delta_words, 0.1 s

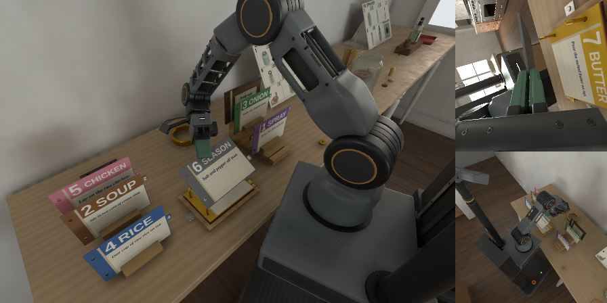R -68 444 477, 16 50 -85, -23 85 46, 2. Base. Camera 1445, 0 67 74, 100 1 0

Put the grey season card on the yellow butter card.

R left 2 down 30 away 7 tipnear 10 cw 2 tipright 11 close 2 B500500500
